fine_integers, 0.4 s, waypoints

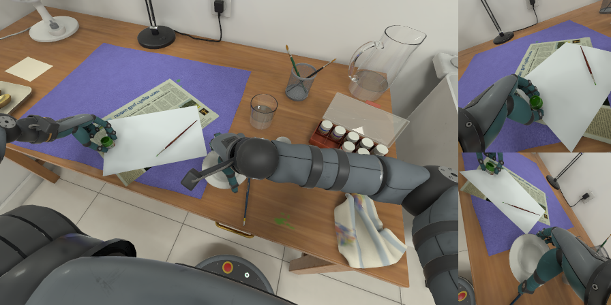R 345 115 820, 0 -1 -100, 74 67 -1, 96, tips 15 -18 120, 21 110 122, 4 110 123, -12 107 122, -28 103 103. L 332 481 773, 5 -34 -94, -99 -14 0, 29, tips 15 -25 125, 24 -69 125, 6 -69 126, -10 -40 66, -21 -39 59. Camera 118 25 1282, 50 17 -85, 32 -95 0
34465,11475,82038,-12804,-28673,112,9600,1518,-1809,12002,2069,11047,12190,417,11010,12296,-1204,10667,12175,-2781,10323,10288,33197,48134,77329,21777,-18925,3938,2888,1533,-2472,12495,2412,-6859,12549,637,-6861,12565,-976,-3985,6576,-2095,-3923,5912

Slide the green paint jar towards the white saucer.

34471,11546,82011,-12803,-28673,109,9600,1255,-1054,12166,1974,10307,12468,404,10753,12290,-1108,10122,12304,-2784,10331,10313,33208,48130,77415,21779,-18926,3934,982,1535,-3003,12380,2414,-6098,12553,638,-6352,12532,-983,-3976,6576,-2138,-3963,5795
